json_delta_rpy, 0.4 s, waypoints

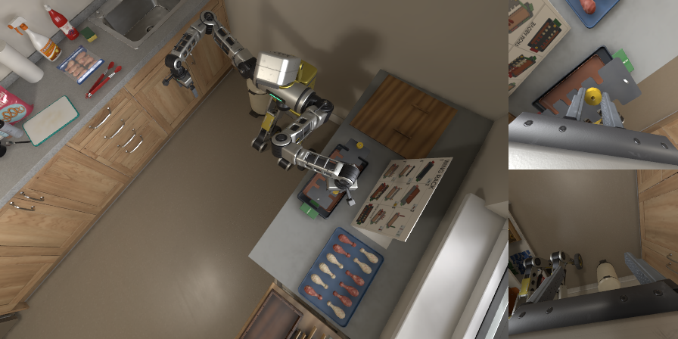R 308 -458 177, 0 0 -100, 0 -100 0, 110. L 313 483 211, 2 2 -100, 61 -79 0, 29. Base. Camera 679 444 1281, -20 -27 -94, -63 77 -9

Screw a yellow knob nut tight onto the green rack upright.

{"right": {"position": {"x": 0.0, "y": 0.0, "z": 0.3}}, "left": {"position": {"x": 62.7, "y": -36.3, "z": 5.6}, "rotation": {"roll": -1.0, "pitch": 1.3, "yaw": 8.6}, "grip": 0.17}}
